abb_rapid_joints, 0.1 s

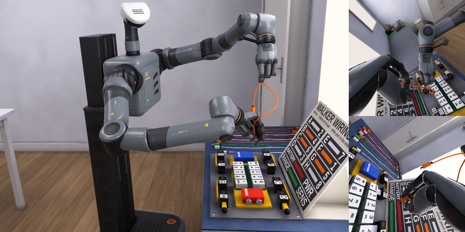R joints 17 61 -9 92 -73 58 101, 585 -257 189, 45 17 -88, 24 92 30, 0, tips 10 43 121, 24 59 127, 6 54 124, -13 48 121. L joints 101 16 -53 56 99 -76 -17, 605 -179 377, -1 0 -100, -19 98 0, 0, tips 17 -39 108, 24 -50 109, 6 -45 64, -14 -42 56. Torso joints 559. Base. Camera 609 -1358 623, -26 92 -30, 97 26 -5
T_ROB_R: MoveAbsJ [16.5,61.5,-8.6,91.7,-72.9,57.8,100.5], vmax, fine, tool0;
T_ROB_R: g_MoveTo 0.0;
T_ROB_R: Set_thumb [10.3,43.4,120.9];
T_ROB_R: Set_index [24.5,58.6,126.5];
T_ROB_R: Set_middle [5.6,54.1,124.2];
T_ROB_R: Set_ring [-12.7,48.5,121.1];
T_ROB_L: MoveAbsJ [100.6,16.2,-53.2,56.1,99.0,-75.9,-16.8], vmax, fine, tool0;
T_ROB_L: g_MoveTo 0.0;
T_ROB_L: Set_thumb [17.0,-39.4,108.1];
T_ROB_L: Set_index [24.2,-50.2,109.2];
T_ROB_L: Set_middle [5.6,-44.9,63.5];
T_ROB_L: Set_ring [-13.5,-42.4,56.5];
Set_torso [559.0];
Set_base [0.0,0.0,0.0];

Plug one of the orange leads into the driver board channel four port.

T_ROB_R: MoveAbsJ [13.2,58.6,-6.6,85.3,-68.2,58.6,95.1], vmax, fine, tool0;
T_ROB_R: Set_thumb [22.4,76.4,102.2];
T_ROB_R: Set_index [21.5,26.9,111.6];
T_ROB_R: Set_middle [5.6,44.0,118.2];
T_ROB_R: Set_ring [-12.7,47.5,121.1];
T_ROB_L: MoveAbsJ [100.5,9.8,-55.0,48.7,97.7,-72.1,-19.8], vmax, fine, tool0;
T_ROB_L: Set_thumb [18.8,-50.2,101.3];
T_ROB_L: Set_index [23.2,-39.9,101.6];
T_ROB_L: Set_middle [5.6,-45.0,63.6];
T_ROB_L: Set_ring [-13.4,-42.1,56.7];
